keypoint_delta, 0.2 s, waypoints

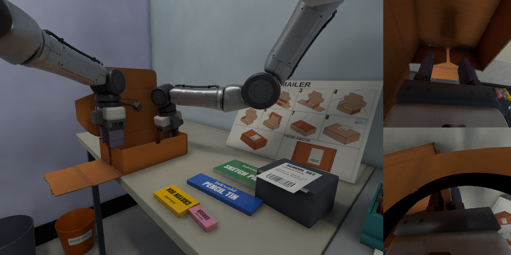R -73 220 729, 14 98 15, 69 -20 69, 18. L -238 177 567, -1 100 -1, 69 -1 -72, 54. Base. Camera 260, 0 23 97, 100 -1 0

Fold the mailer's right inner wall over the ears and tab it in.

R500512497507498506500499500 L502510496501500504506501497 B500500500
